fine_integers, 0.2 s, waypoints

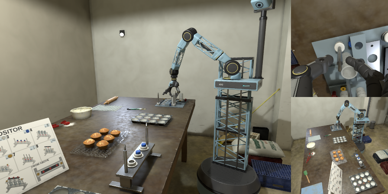R 14 -625 134, 0 0 -100, 2 -100 0, 29, tips 0 -27 176, 30 125 157, 0 25 178, -30 124 157. Base. Camera 1936 426 566, -78 -60 -20, -60 80 -3
1355,-62511,13426,31372,379,20,2941,0,-2722,17590,3034,12483,15683,0,2549,17785,-3034,12411,15727,0,0,0

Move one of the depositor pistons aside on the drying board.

1366,-62532,13424,31370,384,21,2514,0,-2372,17590,3034,12481,15649,0,2299,17785,-3034,12441,15700,-2,0,1
